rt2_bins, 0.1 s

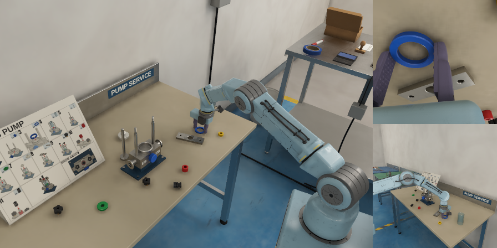R 632 -353 796, 0 1 -100, -98 22 0, 48. Base. Camera 220 840 1752, 32 -74 -59, -90 -42 5

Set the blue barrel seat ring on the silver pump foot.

0 128 130 134 128 128 128 117 128 128 128
